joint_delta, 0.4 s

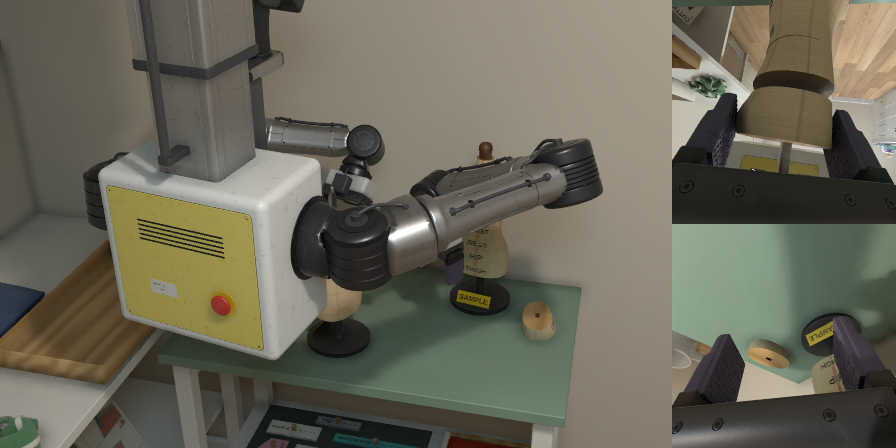R joints 101 42 -121 117 80 -67 105, 462 -200 190, 9 -5 -99, 48 88 0, 79. L joints 84 14 -92 89 123 -103 -108, 410 6 273, -65 10 -75, -12 -99 -2, 75. Torso joints 441. Base. Camera -1025 -772 1126, 78 42 -46, 46 -89 -4

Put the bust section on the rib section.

R500500500499501500499500 L490504499504490512498517 B500500500
